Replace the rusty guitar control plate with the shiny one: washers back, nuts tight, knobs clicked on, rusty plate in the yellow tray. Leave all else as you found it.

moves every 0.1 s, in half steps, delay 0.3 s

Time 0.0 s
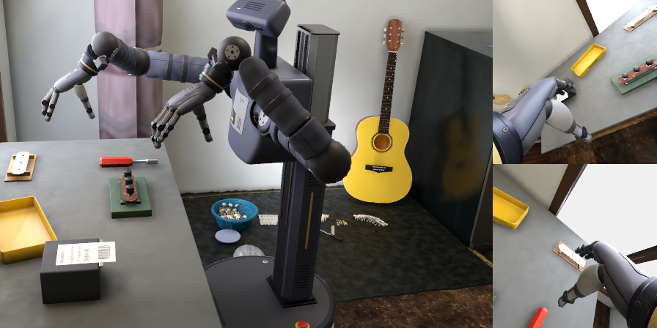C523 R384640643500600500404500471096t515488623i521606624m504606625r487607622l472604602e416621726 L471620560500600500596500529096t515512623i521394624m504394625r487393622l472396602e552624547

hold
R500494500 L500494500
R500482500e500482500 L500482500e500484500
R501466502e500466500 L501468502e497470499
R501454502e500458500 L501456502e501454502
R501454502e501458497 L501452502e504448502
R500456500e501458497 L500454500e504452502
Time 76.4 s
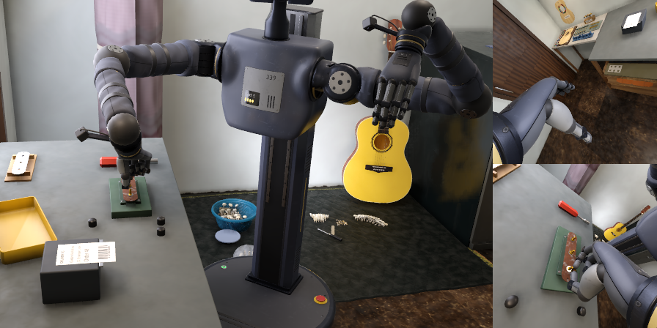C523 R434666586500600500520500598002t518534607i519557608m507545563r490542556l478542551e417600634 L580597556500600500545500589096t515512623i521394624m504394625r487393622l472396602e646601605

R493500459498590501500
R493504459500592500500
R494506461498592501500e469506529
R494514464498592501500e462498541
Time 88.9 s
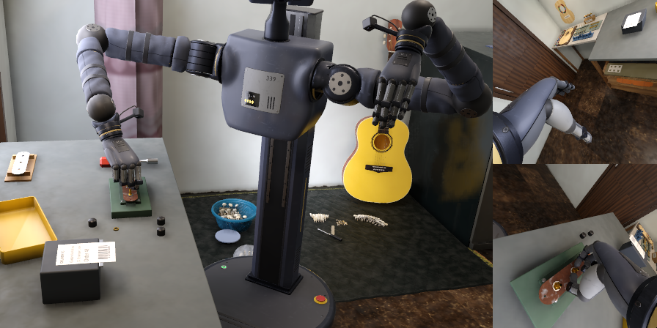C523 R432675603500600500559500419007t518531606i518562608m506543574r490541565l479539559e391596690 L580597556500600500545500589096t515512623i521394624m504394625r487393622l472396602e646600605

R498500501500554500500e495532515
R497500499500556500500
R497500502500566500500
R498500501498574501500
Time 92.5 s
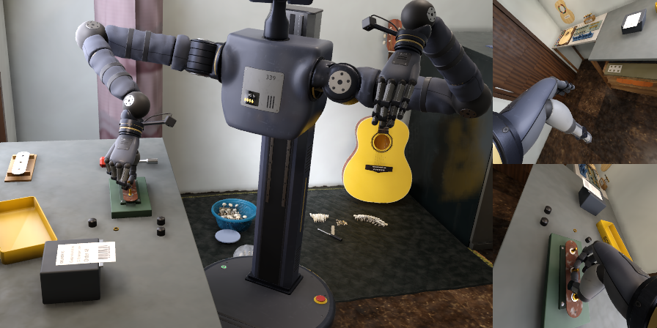C523 R431674604500600501488501401002t517534606i518557607m506544565r490541557l479540552e391594687 L580597556500600500545500589096t515512623i521394624m504394625r487393622l472396602e646601605

R501502502502456499500e505482490
R500502500501456502500r500502499e498510497
R500502500500454500500e492540503
R500502500500448500500e491554501
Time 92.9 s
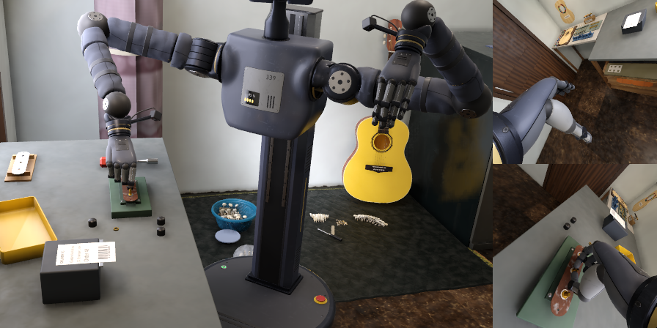C523 R432674603500600500536500407002t517534606i518557607m506545563r490541556l478541551e393587689 L580597555500600500545500589096t515512623i521394624m504394625r487393622l472396602e646601605

R501502502500442500500
R501502502502440499500
R501502502502424499500
R501502502500406500500e507518436
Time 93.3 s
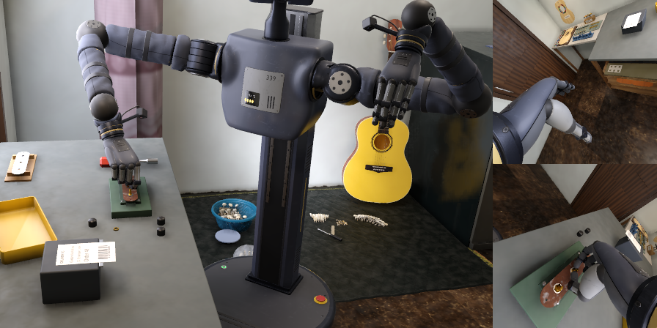C523 R432674603499600500569500428002t517534606i518557607m506545562r490543556l478542551e391596689 L580597556500600500545500589096t515512623i521394624m504394625r487393622l472396602e646601605

R502502503500396500500
R502502503500392500500
R502502503502392499500e529508406
R502502503501392502500
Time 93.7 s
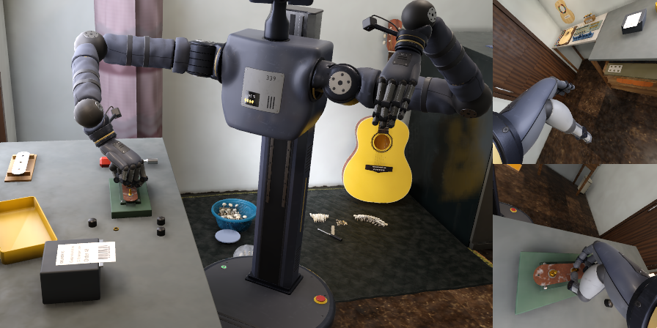C523 R432674603499600500599500486002t517534606i518557607m506545562r490543556l478542551e392601676 L580597555500600500545500589096t515512623i521394624m504394625r487393622l472396602e646601605

R502502503501390502500e538500417
R500502504501390502500e539496426
R499502503501392502500
R499502503501392502500e535488447
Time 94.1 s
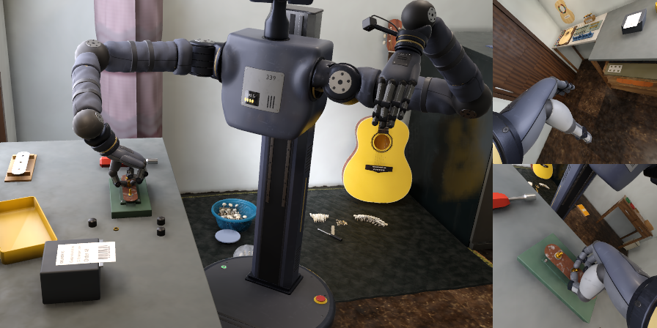C523 R432674604500600499583500555002t517534606i519557607m506545562r490543556l478542551e397602661 L580597555500600500545500589096t515512623i521394624m504394625r487393622l472396602e646601605

R499502503500390500500
R498502504499392503500e522482472
R498502501499424503500
R498502501501468502500
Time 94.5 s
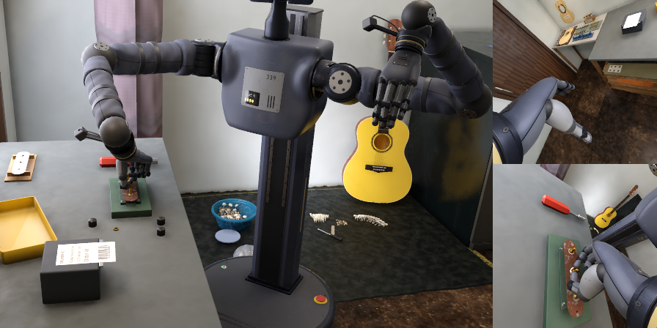C523 R432674604501600500504500600002t518534606i519557607m506545562r490543556l478542551e406600646 L580597555500600500545500589096t515512623i521394624m504394625r487393622l472396602e646601605

hold
hold
R498502501498506501500t501505498
R500500500498520501500t500502499i500497499
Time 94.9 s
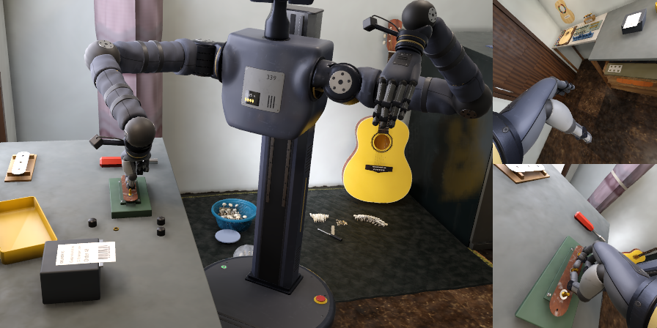C523 R432674604500600501470500596002t518534606i519557607m506545562r490543556l478542551e408599644 L580597556500600500545500589096t515512623i521394624m504394625r487393622l472396602e646601605

R500500500498556501500t500499500i500501500e492508510
R500502500500590500500t500498500i500502500
R499502498500604500500t500496501i499504500e477512531
R499500498500608500500t500497500
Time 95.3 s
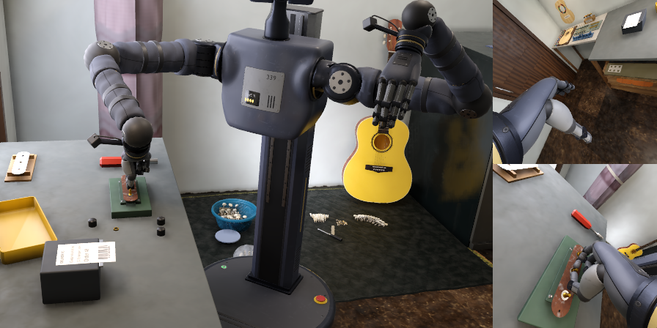C523 R432674604500600500491500600002t518534606i519557607m506545562r490543556l478542551e407599645 L580597556500600500545500589096t515512623i521394624m504394625r487393622l472396602e646601605

R499498498497610499500i500502500e463506558
R499500498497608499500t500501499i500502500m500499505r500498504l500499502
R499498498500608500500m500499506r500499504l501498505e462502578
R499498498500610500500m500500506r500498507l500499504
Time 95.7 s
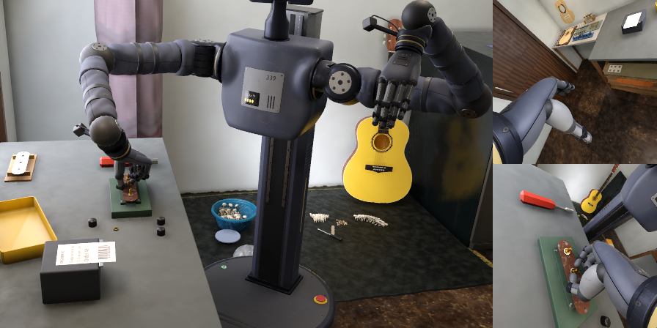C523 R433675604499600500566500575008t518530606i518561608m506545562r490543556l478542551e401602654 L580597555500600500545500589096t515512623i521394624m504394625r487393622l472396602e646601605

R499500498497608499500t500501500m500500506e468496591
R497500499497608499500m500500506r500500504l500500502
R497498499498606501500r500500502e483480589
R498498501498602501500r500500502
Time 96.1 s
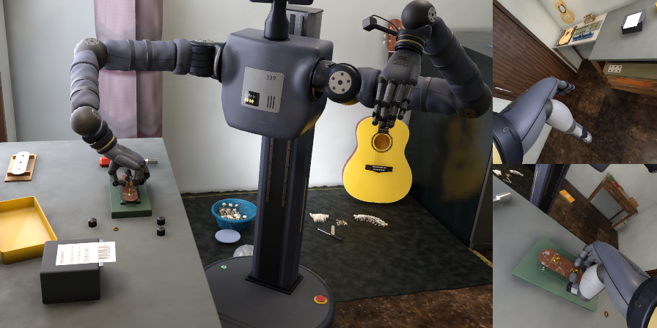C523 R432675604499600501599501512007t518531606i518562608m506544569r490541561l478540555e395603667 L580597555500600500545500589096t515512623i521394624m504394625r487393622l472396602e646601605

R500498500497584499500l500500502
R500498500497564499500r500500502e500472533
R500500500500556500500
R500500500500554500500e501478513
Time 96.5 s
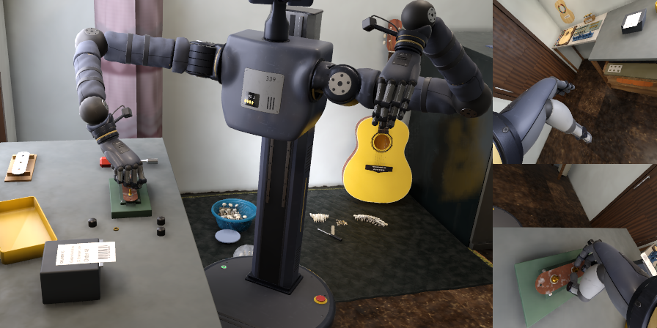C523 R432674604499600501579501439006t518532606i518562608m506544574r490541565l478540557e391599685 L580597556500600500545500589096t515512623i521394624m504394625r487393622l472396602e646600605

R501500502500554500500e500498514
R501500502499554498500l501499501e498516515
R498500501499552498500e497536514
R497500499500554500500e495542510
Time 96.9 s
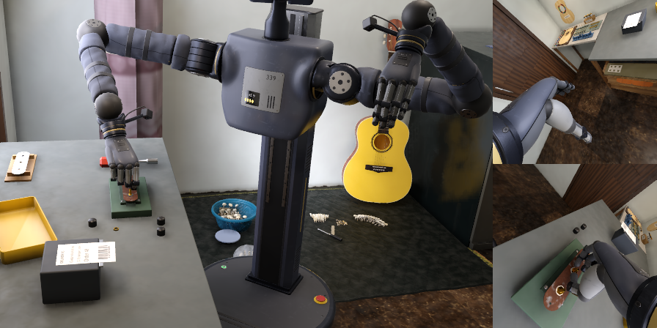C523 R432674604499600501546501411006t518532606i518562608m506544574r490541566l478540559e391594690 L580597555500600500545500589096t515512623i521394624m504394625r487393622l472396602e646601605

R497500499501566502500t500499501e494546499
R498500501500582500500
R498500501500594500500
R499498498500602500500
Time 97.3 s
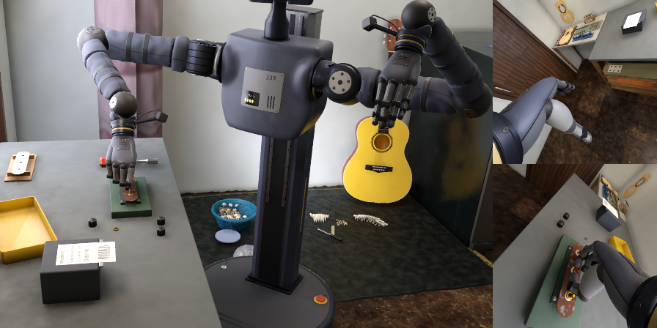C523 R432675604500600501506501400006t517532606i518562608m506544574r490541566l479539560e390600694 L580597556500600500545500589096t515512623i521394624m504394625r487393622l472396602e646601605

R499500498500606500500e518510397
R500500500501608502500
R501500502502608503500e534514389
R502502503503608501500e541502396
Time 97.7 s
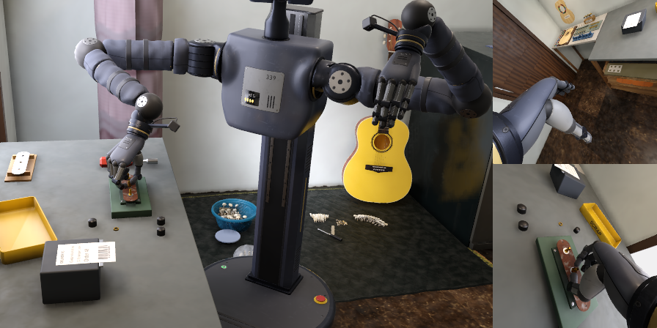C523 R431674604501600500438501422006t517532607i518562608m506544574r490541566l479539560e391606683 L580597556500600500545500589096t515512623i521394624m504394625r487393622l472396602e646601605

R504502502503608501500e545472406 Le500500500
R503500501503610501500e547446416
R500496500503590501500e540446439
R500496500503546501500
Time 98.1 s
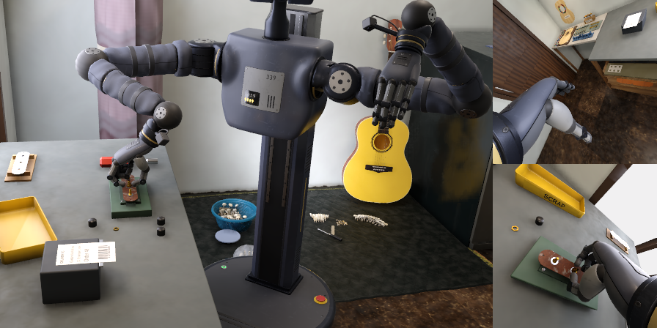C523 R432675604501600499400501492006t517532607i518562608m506544574r490541566l479539560e397608661 L580597556500600500545500589096t515512623i521394624m504394625r487393622l472396602e646601605

hold
hold
hold
R500500500500496500500t500505500i500495500
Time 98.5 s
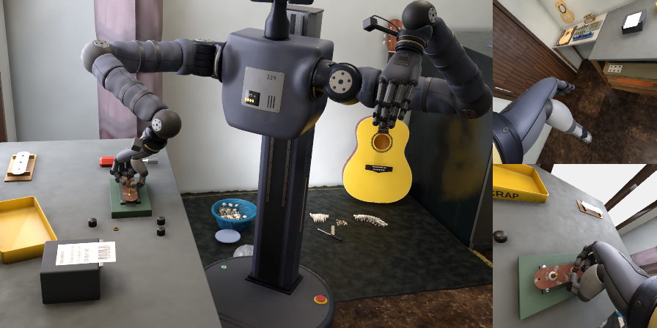C523 R432674604500600500409500542006t517532607i518562608m506544574r490541566l479539560e405600648 L580597555500600500545500589096t515512623i521394624m504394625r487393622l472396602e646601605

R500500500500492500500
R500500500500488500500
R498500501500486500500t500498499i500495500
R498500501500482500500t500498499i500499500
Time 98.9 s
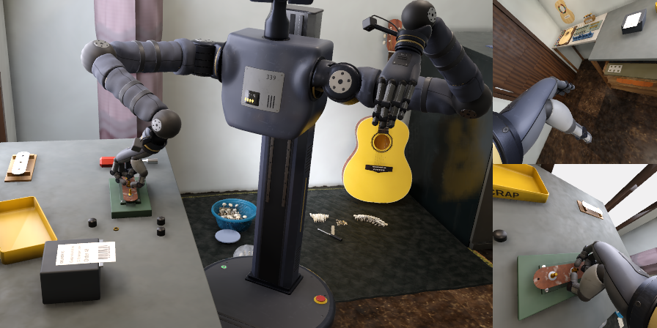C523 R432674604500600500408500540002t517534607i518559608m506544574r490541566l479539560e405599648 L580597555500600500545500589096t515512623i521394624m504394625r487393622l472396602e646601605

R498500501500472500500t500502498i500497499m500500499r500500499l500500499
R500500500500454500500i501497498m500500497r500500497l500500498e492484517
R499500498500438500500t501504498i501496498l501500497
R499500498500418500500t501505498i501495498m500500497r500500497
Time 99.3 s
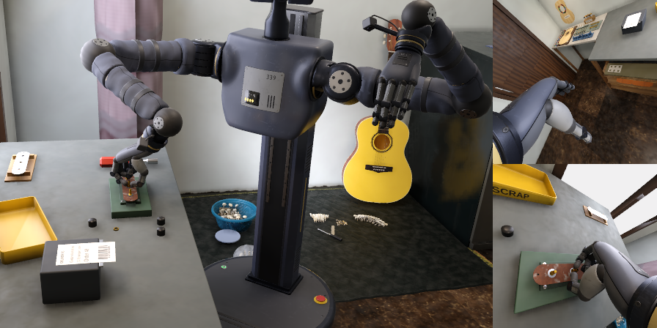C523 R432674605500600500403500525002t517533606i518557608m506544574r490541566l479539559e404598650 L580597556500600500545500589096t515512623i521394624m504394625r487393622l472396602e646601605

R499502498499400498500t501506498m500500497r500500497l501501497e468480570
R499502498499394498500t501506497i501494497m500500497r500500497
R502502499500392500500t501507497m500500497r500500497l500500498
R502502499500392500500m500500497r500500497l500500498e465516614
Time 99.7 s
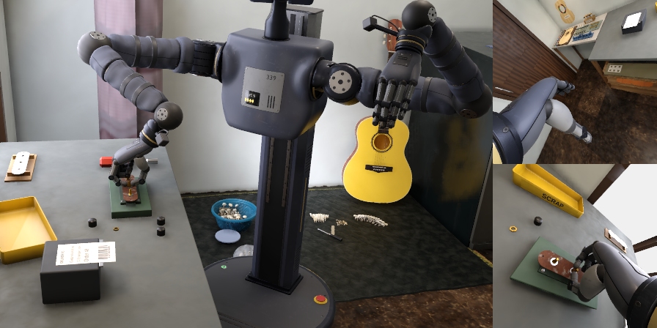C523 R431674604500600500403500474002t517534606i519557608m506544570r490541563l479539557e400596656 L580597556500600500545500589096t515512623i521394624m504394625r487393622l472396602e646601605

R502502499500394500500
R501502502500404500500m500500497r500501497l500501498
R501502502500416500500
R503502501502426499500e502476525
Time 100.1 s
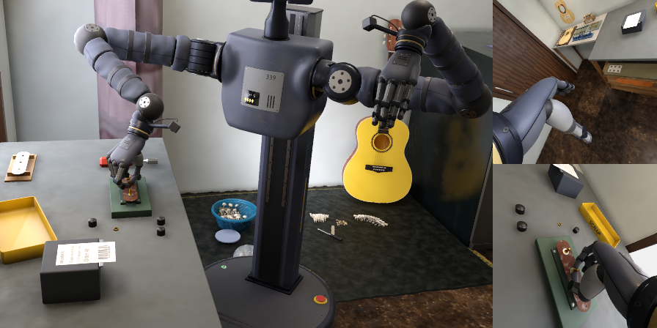C523 R431674604500600500453500411001t517534606i519557608m507544567r490541559l479540554e392595678 L580597556500600500545500589096t515512623i521394624m504394625r487393622l472396602e646601605

R503502501502438499500m500501498r499501498l500501499
R501502502499448498500
R501502502499454498500e503488493
R500502500502454499500e499512494
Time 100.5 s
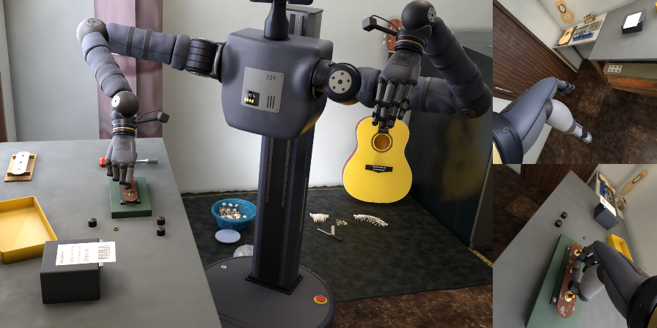C523 R432674604500600501514501401001t517534606i519557608m507544564r490541557l479540552e391593690 L580597556500600500545500589096t515512623i521394624m504394625r487393622l472396602e646601605

R500502500503450501500e493540500
R501502502500444500500
R501502502500440500500
R501502502500434500500
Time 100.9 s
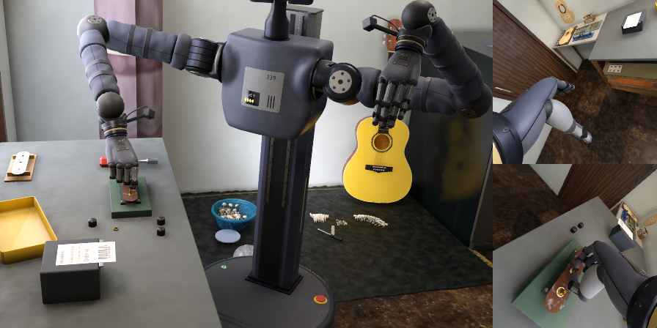C523 R432674603500600500549500413002t517534607i519557608m507545563r490542556l478541551e392591690 L580597556500600500545500589096t515512623i521394624m504394625r487393622l472396602e646601605

R501502502500418500500
R501502502502404499500e509524431
R501502502502396499500
R502502503500392500500e524508407
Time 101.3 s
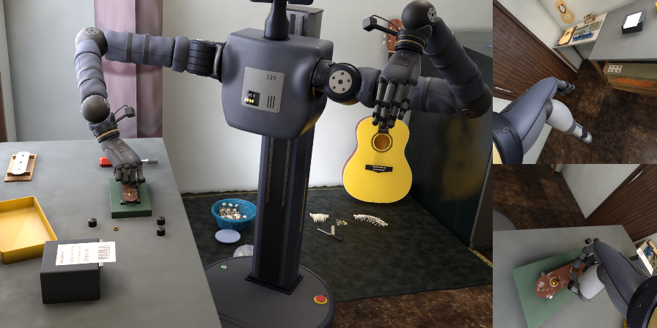C523 R432674603499600500584500446002t517534607i519557608m507545563r490542556l478541551e391599687 L580597556500600500545500589096t515512623i521394624m504394625r487393622l472396602e646601605

R502502503500390500500
R502502503501390502500e536498411
R499502503501390502500
R499502503501390502500e540492428
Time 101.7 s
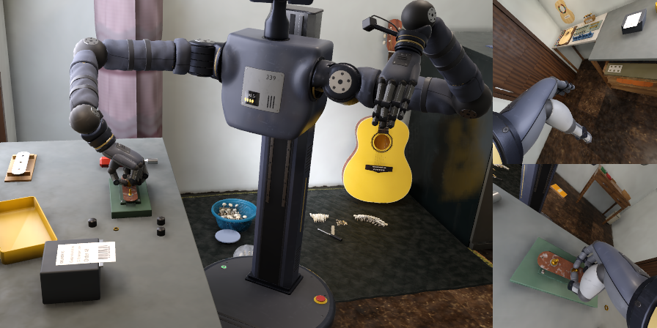C523 R432674604500600500594500533002t517534607i519557608m507545563r490542556l478541551e396603665 L580597555500600500545500589096t515512623i521394624m504394625r487393622l472396602e646601605

R499502503501392502500
R499502503499392503500e531488455
R499502503498392501500
R497502502501398502500e520480476
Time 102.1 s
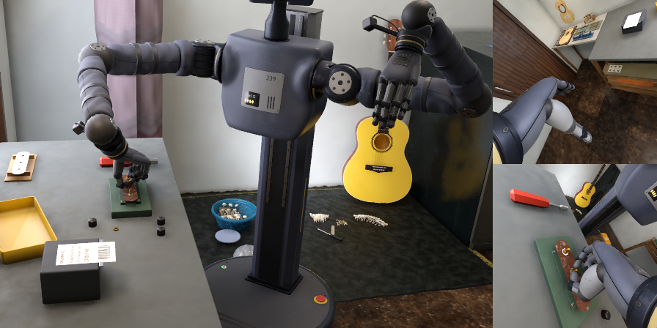C523 R433674604500600500548500588002t517534607i519557608m507545563r490542556l478541551e402603652 L580597555500600500545500589096t515512623i521394624m504394625r487393622l472396602e646600605

R498502501501436502500
R498502501499478503500
hold
Rt502508496i501495498r500501500
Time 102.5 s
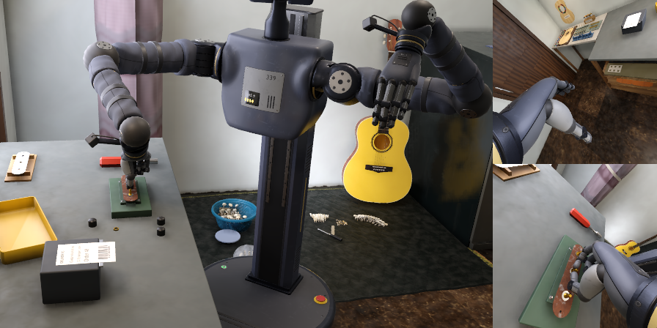C523 R432674604501600500472500596002t518534607i519557608m507545563r490542556l478541551e408599644 L580597555500600500545500589096t515512623i521394624m504394625r487393622l472396602e646601605

Rt501506497i500496498
R500502500500506500500t500502499i500499499
R500502500500518500500t500499500i500501500r500499500
R499502498498554501500t500497500i500502500
R499500498498590501500t500496501i500504500e484514520
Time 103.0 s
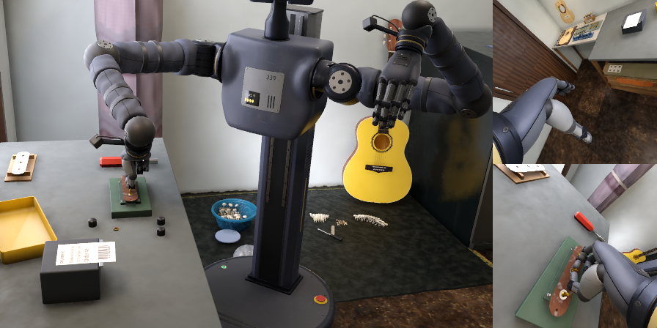C523 R432674605500600500471500596002t518534607i519556608m507545563r490543556l478541551e408599644 L580597556500600500545500589096t515512623i521394624m504394625r487393622l472396602e646601605

R499500498500606500500t500497500
R499500498500608500500t499500500i500503500m500499504r500499502l500499501e469512545
R499500498500608500500t500501499i499502500m500499506r500499506l500498505
R499498498500608500500e463504568
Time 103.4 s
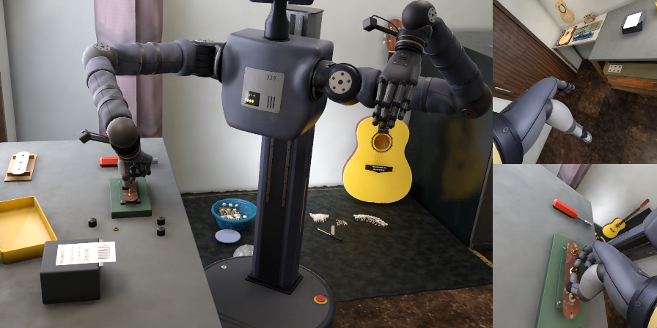C523 R432674604500600500520500598007t518531607i519559607m507545563r490542556l478541551e406601646 L580597555500600500545500589096t515512623i521394624m504394625r487393622l472396602e646601605

R500500500500608500500t500501500m500500506
R499498498498608501500m500500506r500500502l501500502e464496586
R497500499497608499500r500500502l501500502
R497500499497606499500r500500502e475486596
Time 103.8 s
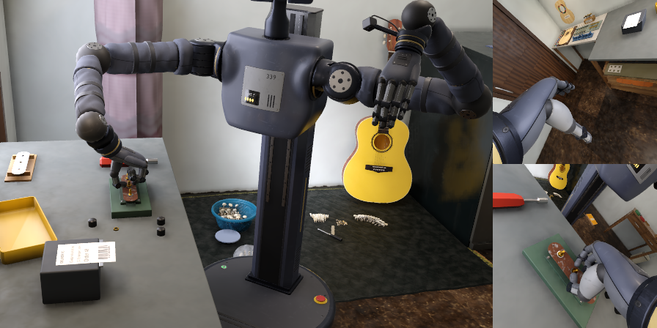C523 R432674604499600501586500551007t517531606i518562608m507544568r490541562l478539556e399604658 L580597555500600500545500589096t515512623i521394624m504394625r487393622l472396602e646601605

R498500501498602501500r500500502l500500502
R500496500498598501500r500500502l500500502
R500496500497584499500e495478555
R500500500499566498500
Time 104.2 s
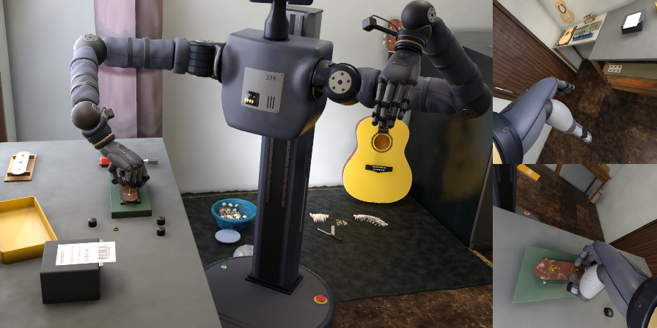C523 R432675604499600501596501472006t517532606i518562608m507544574r490541564l479539558e392602677 L580597556500600500545500589096t515512623i521394624m504394625r487393622l472396602e646601605

R500502500500558500500
R501502502500556500500
R501498502500554500500e501496513
R501498502500554500500e498522515
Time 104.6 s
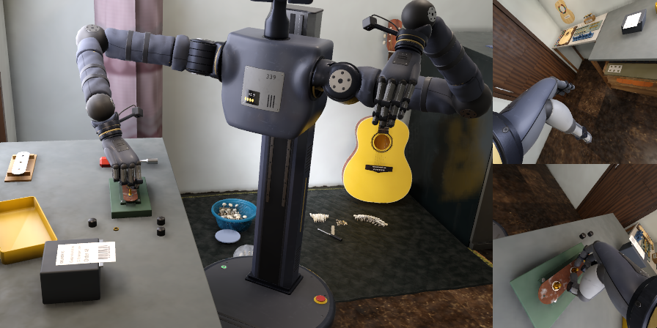C523 R432674604500600501563501423006t517532607i518562608m507544574r490541566l478539560e391598689 L580597556500600500545500589096t515512623i521394624m504394625r487393622l472396602e646601605

R498500501500556500500e495536518
R497500499500558500500e498538504
R497502499500568500500
R497500499500576500500
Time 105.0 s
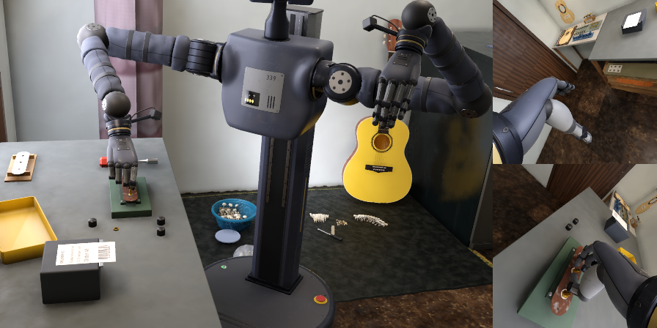C523 R432674604500600500521500402006t517532606i518562608m507544574r490541566l478539560e390599694 L580597556500600500545500589096t515512623i521394624m504394625r487393622l472396602e646601605

R499498498498584501500
R500500500498596501500
R500500500500606500500e516506398
R500500500502608499500
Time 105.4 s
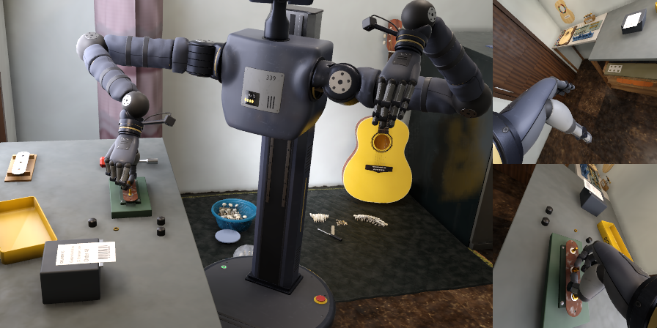C523 R431674604500600501474501403006t517532606i518562608m507544574r490541566l478539560e390604691 L580597556500600500545500589096t515512623i521394624m504394625r487393622l472396602e646600605

R500500500501608502500
R502502503503610501500e539514397
R502502503503610501500e543482407 Le503500501
R503500501503608501500e545454417
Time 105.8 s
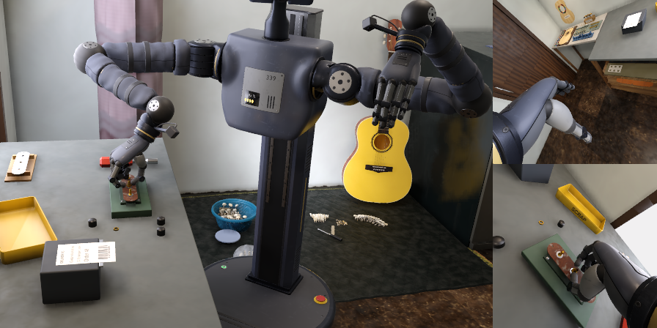C523 R431674604501600499408500460006t517532606i518562608m507544574r490541566l478539560e395608666 L580597555500600500545500589096t515512623i521394624m504394625r487393622l472396602e646600605

R503498501503592501500e541448437
R501498502503550501500
hold
hold
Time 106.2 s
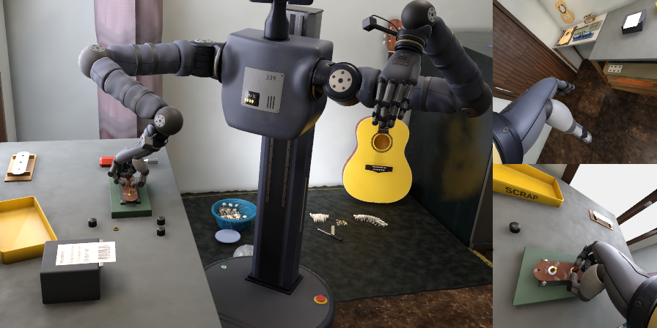C523 R432674604500600499405500530006t517532606i518562608m507544574r490541566l478539560e402604652 L580597555500600500545500589096t515512623i521394624m504394625r487393622l472396602e646600606

hold
R502498499500496500500t500505500i500495500e502486499
R502498499500492500500e505478497
R500500500500490500500e501478502
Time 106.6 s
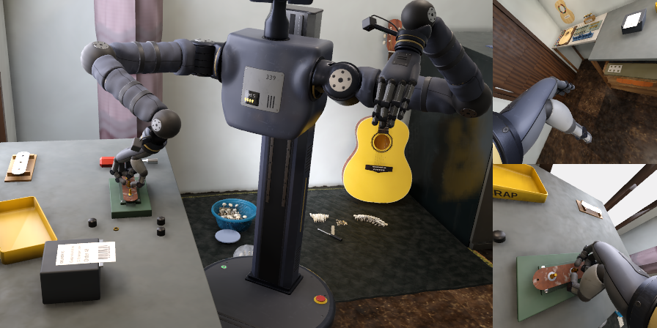C523 R432674605500600500409500542006t517532606i518562608m507544574r490541566l478539560e405600648 L580597556500600500545500589096t515512623i521394624m504394625r487393622l472396602e646600605

R498500501500486500500t500497500i500495500e501484502
R498502501500480500500t500499499i500498499
R498502501500472500500t501502498i501497498m500500499r500500499l501500498
R499500498500456500500t501505497i501496496m500500497r500500497
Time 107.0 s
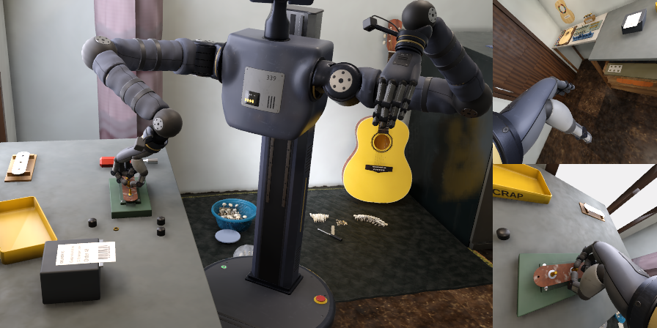C523 R432674604500600500407500536001t517535607i518558608m507544574r490541566l478539560e405597648 L580597555500600500545500589096t515512623i521394624m504394625r487393622l472396602e646600605

R499500498500438500500i501495497l501500497
R499500498500416500500t501506497m500500497r500500497
R499500498500400500500i501494498m500500497r500500497l501500497
R499500498500394500500m500500497
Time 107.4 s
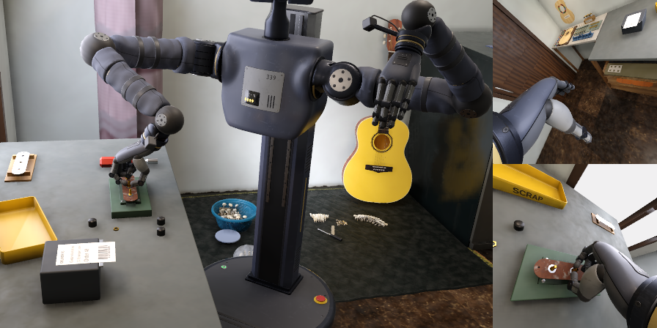C523 R432674604500600500400500502002t518534606i519557607m507544571r490541563l479539558e403594653 L580597555500600500545500589096t515512623i521394624m504394625r487393622l472396602e646600605

R501500497502392499500m500500497r500500497l500500498
R502500499502392499500m500500497l500500498e465528617
R502500499500394500500m500500497r500501497l500500498
R502502499499404498500e489504580
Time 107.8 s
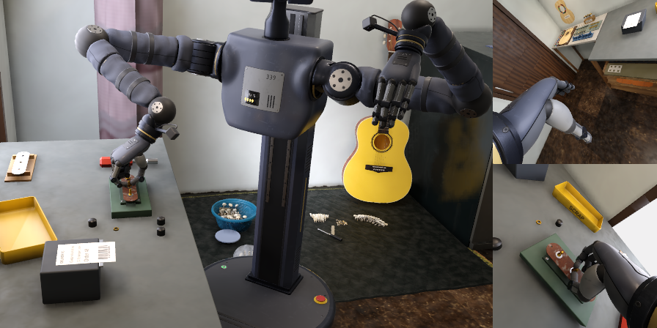C523 R431674604500600500422500438002t517534606i519557607m507544568r490540561l479539555e396593666 L580597556500600500545500589096t515512623i521394624m504394625r487393622l472396602e646600605

R503502501499416498500m500500497r500501498l500501498
R503502501500426500500
R503502501500438500500e505472504
R503502501500446500500m500501499r499501499l500501499
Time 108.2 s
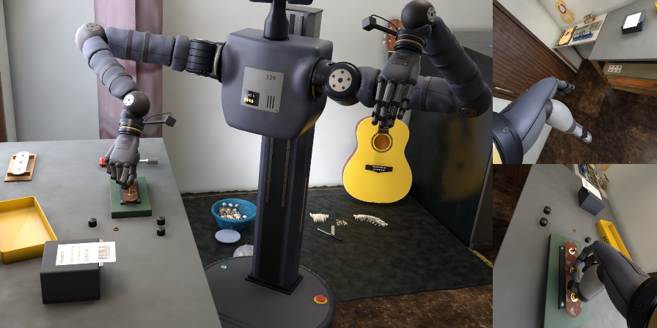C523 R431674604500600501487501401002t518534606i519557608m507544565r490541558l479539553e391596688 L580597556500600500545500589096t515512623i521394624m504394625r487393622l472396602e646600605

R501502502500450500500e503490493
R501502502500452500500e497518499
R501502502500448500500e492542505
R501502502502442499500
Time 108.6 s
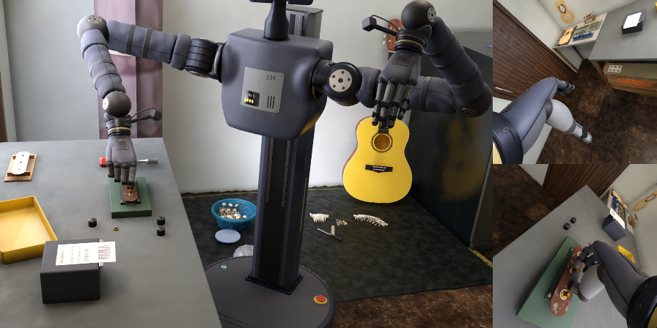C523 R432674603500600500537500407002t517534606i518557608m507545563r490542556l478541551e392591690 L580597555500600500545500589096t515512623i521394624m504394625r487393622l472396602e646600606

R501502502500440500500
R501502502500434500500
R501502502501416502500
R502502503501400502500
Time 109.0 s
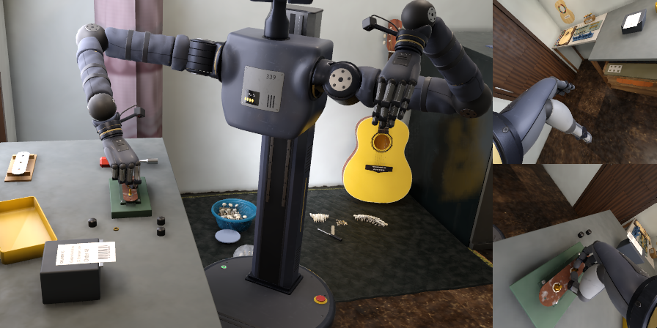C523 R432674603500600500572500430002t518534606i518557608m507545562r490542556l478541551e391598689 L580597555500600500545500589096t515512623i521394624m504394625r487393622l472396602e646601605

R502502503500394500500e517514414
R502502503500392500500
R502502503500390500500e531504407
R500502504500390500500
